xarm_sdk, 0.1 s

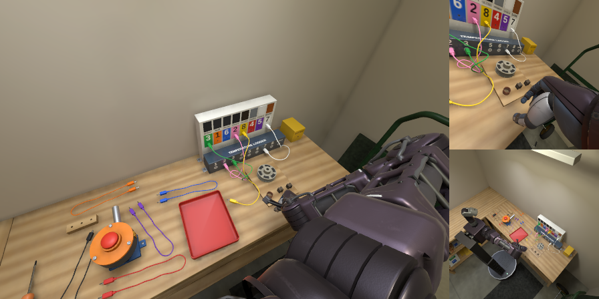R 263 -388 110, 24 8 -97, 31 -95 0, 13, tips 13 22 104, 13 57 105, 6 37 63, -8 34 56, -18 32 50. Base. Head -37 46. Camera 129 -37 728, 55 -42 -72, -60 -80 1
arm.set_servo_cartesian([263.2, -387.7, 110.1, -179.9, -14.6, 18.2])
arm.set_gripper_position(133)
arm.move_thumb(12.5, 21.7, 104.4)
arm.move_index(12.8, 57.4, 105.3)
arm.move_middle(5.6, 36.5, 62.6)
arm.move_ring(-7.9, 33.8, 55.5)
arm.move_little(-18.3, 32.3, 50.1)
base.move(0.0, 0.0, 0.0)
head.move(-36.9, 46.0)

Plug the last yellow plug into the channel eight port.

arm.set_servo_cartesian([312.3, -362.2, 97.5, -179.7, -23.3, 24.7])
arm.set_gripper_position(139)
arm.move_thumb(12.5, 21.2, 104.6)
arm.move_index(12.7, 57.4, 105.3)
arm.move_middle(5.6, 37.1, 61.9)
arm.move_ring(-7.9, 33.9, 55.5)
arm.move_little(-18.2, 32.3, 50.1)
